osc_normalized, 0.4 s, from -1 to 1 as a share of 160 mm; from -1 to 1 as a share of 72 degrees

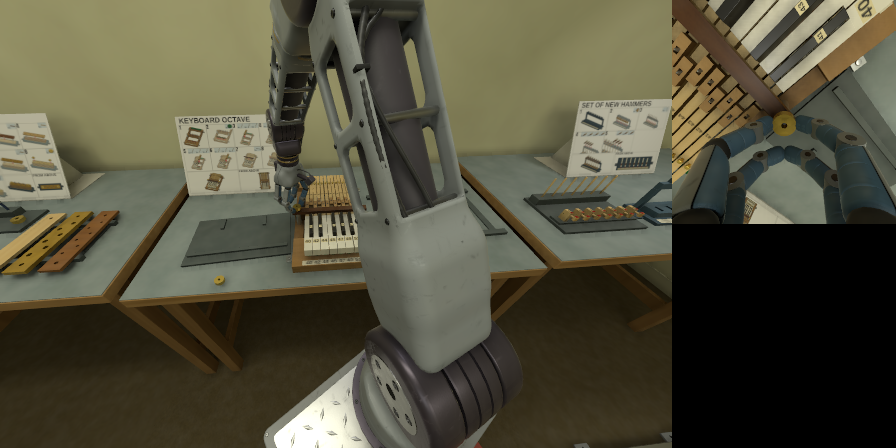R 843 -77 100, 6 3 -100, -36 93 0, 20, tips 19 -17 146, 18 19 146, -18 6 142, -18 -6 142. Base. Head -35 43. Camera 289 142 542, 60 -42 -68, -58 -82 0

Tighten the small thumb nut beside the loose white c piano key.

[-0.012, -0.085, -0.001, -0.006, 0.000, -0.676, 0.92, -0.001, -0.020, 0.014, 0.000, 0.032, 0.013, 0.000, 0.032, 0.012, 0.000, -0.030, 0.012, 0.000, 0.000, 0.000, 0.000, 0.000]
